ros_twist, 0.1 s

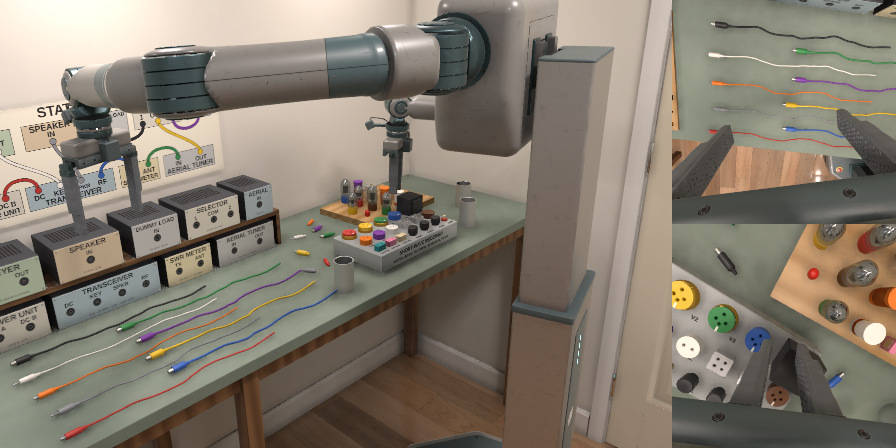R 452 -389 959, 4 -1 -100, 15 -99 1, 29. L 653 501 1143, 0 0 -100, 0 -100 0, 128. Base. Camera -340 1255 1577, 49 -79 -37, -86 -51 -3

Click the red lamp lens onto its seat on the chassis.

right_twist: {linear: {x: 0.210, y: -0.038, z: -0.066}, angular: {x: 0.00, y: 0.06, z: 0.39}}
right_gripper: {position: 0.028}
left_twist: {linear: {x: 0.000, y: 0.000, z: 0.000}, angular: {x: 0.00, y: 0.00, z: 0.00}}
left_gripper: {position: 0.128}
cmd_vel: {linear: {x: 0.000, y: 0.000}, angular: {z: 0.00}}
